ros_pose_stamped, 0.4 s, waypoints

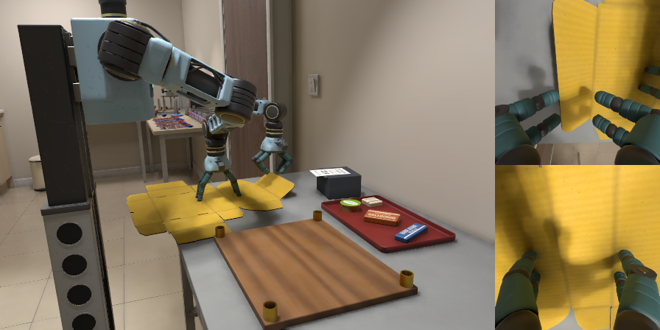R 315 122 15, 0 0 -100, -100 2 0, 112, tips 19 -66 132, 19 66 131, -19 65 132, -19 -66 131. L 519 153 51, -9 0 -100, -99 -9 9, 42, tips 19 28 112, 19 -30 114, -19 -30 114, -19 28 113. Base. Camera 58 -1046 401, 29 93 -24, 95 -30 -4
right_pose: {position: {x: 0.3147, y: 0.1221, z: 0.0147}, orientation: {x: -0.701, y: 0.714, z: 0.001, w: 0.002}}
right_gripper: {position: 0.1117}
right_thumb: {thumb_x: 0.0186, thumb_y: -0.0658, thumb_z: 0.1316}
right_index: {index_x: 0.0186, index_y: 0.0658, index_z: 0.1310}
right_middle: {middle_x: -0.0186, middle_y: 0.0653, middle_z: 0.1316}
right_ring: {ring_x: -0.0186, ring_y: -0.0664, ring_z: 0.1311}
left_pose: {position: {x: 0.5192, y: 0.1534, z: 0.0510}, orientation: {x: 0.736, y: -0.676, z: -0.032, w: 0.032}}
left_gripper: {position: 0.0418}
left_thumb: {thumb_x: 0.0186, thumb_y: 0.0281, thumb_z: 0.1125}
left_index: {index_x: 0.0186, index_y: -0.0299, index_z: 0.1139}
left_middle: {middle_x: -0.0186, middle_y: -0.0304, middle_z: 0.1144}
left_ring: {ring_x: -0.0186, ring_y: 0.0283, ring_z: 0.1128}
base: {forward: 0.0000, left: 0.0000, turn_left: 0.000}

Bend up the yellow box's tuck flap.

right_pose: {position: {x: 0.3176, y: 0.1207, z: 0.0063}, orientation: {x: -0.699, y: 0.715, z: 0.000, w: 0.001}}
right_gripper: {position: 0.1004}
right_thumb: {thumb_x: 0.0186, thumb_y: -0.0667, thumb_z: 0.1314}
right_index: {index_x: 0.0186, index_y: 0.0576, index_z: 0.1338}
right_middle: {middle_x: -0.0186, middle_y: 0.0593, middle_z: 0.1337}
right_ring: {ring_x: -0.0186, ring_y: -0.0673, ring_z: 0.1310}
left_pose: {position: {x: 0.5382, y: 0.1550, z: 0.0343}, orientation: {x: 0.735, y: -0.677, z: -0.031, w: 0.031}}
left_gripper: {position: 0.0404}
left_thumb: {thumb_x: 0.0186, thumb_y: 0.0281, thumb_z: 0.1126}
left_index: {index_x: 0.0186, index_y: -0.0280, index_z: 0.1130}
left_middle: {middle_x: -0.0186, middle_y: -0.0293, middle_z: 0.1133}
left_ring: {ring_x: -0.0186, ring_y: 0.0291, ring_z: 0.1135}
base: {forward: 0.0001, left: 0.0000, turn_left: 0.000}
